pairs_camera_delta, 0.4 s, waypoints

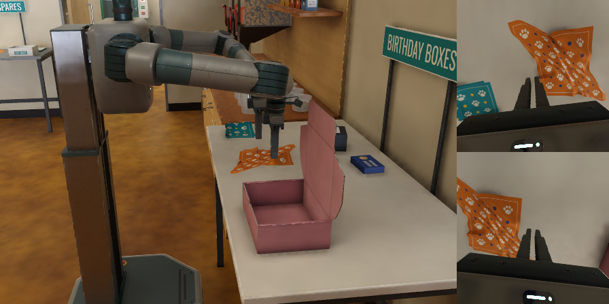R 170 9 1669, 0 93 36, 2 36 -93, 11. L 126 -70 1880, 2 93 36, 5 36 -93, 11. Base. Camera 1474, -1 -93 -36

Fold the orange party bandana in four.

R: position x=+54 y=+15 z=+66 rotation rx=-0.1 ry=-1.2 rz=-1.0 | L: position x=-59 y=+55 z=-34 rotation rx=-0.1 ry=-0.2 rz=+0.6 | base forward=+0 left=+0 turn_left=+0.0
